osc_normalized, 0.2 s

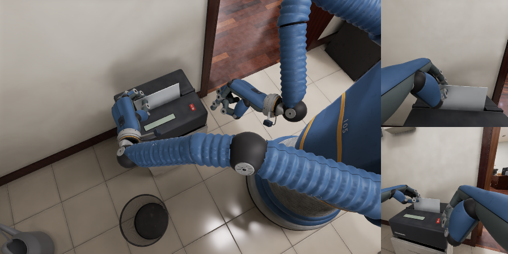R 604 -3 732, 60 24 -76, 66 -69 30, 0, tips 37 70 129, 32 77 198, 10 70 120, -18 65 107. L 913 60 700, -8 -71 -70, -82 44 -35, 0, tips 33 -77 186, 40 -98 196, 8 -98 194, -22 -116 194. Camera 566 483 1593, 12 -39 -92, -95 -31 1

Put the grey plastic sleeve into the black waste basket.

[0.000, 0.000, 0.000, 0.000, 0.000, 0.000, 1.00, 0.000, 0.000, 0.000, 0.000, 0.000, 0.000, 0.000, 0.000, 0.000, 0.000, 0.000, 0.000, -0.002, -0.002, 0.205, 0.000, 0.000, 0.000, 1.00, 0.000, 0.000, 0.000, 0.000, 0.000, 0.000, 0.000, 0.000, 0.000, 0.000, 0.000, 0.000]
